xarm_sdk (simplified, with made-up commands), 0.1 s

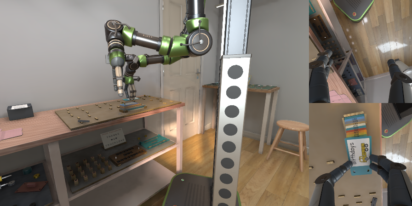R 495 2 106, 0 0 -100, -84 55 0, 39, tips 0 -28 145, 12 29 147, -12 29 147. L 321 392 213, 0 0 -100, -58 82 0, 126, tips 0 75 145, 12 -74 147, -12 -74 147. Base. Camera -19 923 295, 33 -92 -22, -94 -34 -3
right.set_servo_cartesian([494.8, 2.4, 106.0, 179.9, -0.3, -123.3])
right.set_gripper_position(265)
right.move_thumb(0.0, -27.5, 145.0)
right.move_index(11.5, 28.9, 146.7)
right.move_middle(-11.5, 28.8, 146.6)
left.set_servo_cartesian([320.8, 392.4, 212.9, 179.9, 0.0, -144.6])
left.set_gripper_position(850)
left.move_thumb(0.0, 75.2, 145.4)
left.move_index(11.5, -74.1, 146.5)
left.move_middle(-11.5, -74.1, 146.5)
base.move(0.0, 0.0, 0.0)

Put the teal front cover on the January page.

right.set_servo_cartesian([503.1, 17.9, 99.2, 179.6, 0.2, -119.8])
right.set_gripper_position(164)
right.move_thumb(0.0, -16.1, 141.7)
right.move_index(11.5, 19.3, 143.9)
right.move_middle(-11.5, 19.3, 144.4)
left.set_servo_cartesian([321.1, 392.6, 212.7, 179.9, 0.0, -144.6])
